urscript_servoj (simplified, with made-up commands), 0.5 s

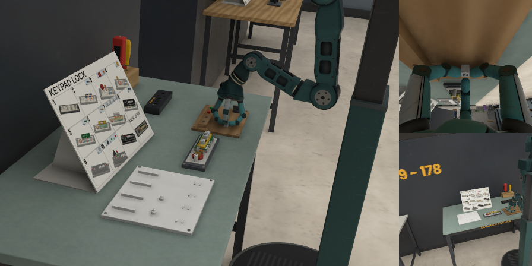R joints 2 -16 127 7 -78 -151, 330 63 20, -5 41 -91, -92 34 21, 15, tips 0 -17 136, 14 8 136, -11 7 134. Torso joints 725. Base. Camera -101 1746 744, 27 -87 -40, -94 -33 9
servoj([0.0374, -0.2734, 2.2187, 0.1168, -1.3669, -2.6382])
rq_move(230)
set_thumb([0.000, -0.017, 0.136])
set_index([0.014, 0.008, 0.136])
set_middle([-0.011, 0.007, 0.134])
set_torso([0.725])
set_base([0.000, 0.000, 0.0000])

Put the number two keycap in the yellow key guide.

servoj([0.0340, -0.2679, 2.2434, 0.1143, -1.3965, -2.6315])
rq_move(255)
set_thumb([0.000, -0.013, 0.134])
set_index([0.010, 0.006, 0.133])
set_middle([-0.011, 0.006, 0.134])
set_base([0.000, 0.000, 0.0001])
